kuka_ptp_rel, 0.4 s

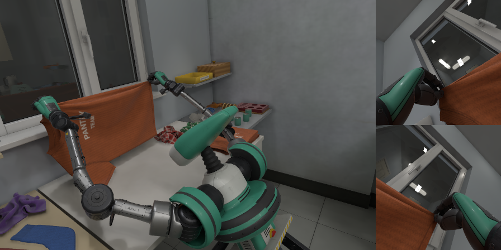R joints 136 40 -62 58 35 -23 35, 841 -325 1223, 96 0 -27, 27 1 96, 0, tips 16 46 122, 20 57 126, 4 53 124, -12 49 122, -28 50 109. L joints 140 40 -71 60 29 -24 48, 841 301 1225, 96 2 -26, -26 1 -96, 0, tips 18 -44 123, 23 -57 126, 4 -55 125, -12 -49 122, -28 -51 109. Torso joints 18. Base. Camera -261 658 1442, 60 -72 -35, -78 -61 -9

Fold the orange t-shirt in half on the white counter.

R: PTP_REL {A1 4.45, A2 -9.13, A3 3.09, A4 -16.15, A5 -5.08, A6 11.69, A7 -0.93}
L: PTP_REL {A1 0.82, A2 -9.61, A3 8.54, A4 -15.02, A5 -13.74, A6 10.11, A7 2.88}
L: GRIP(0.1)
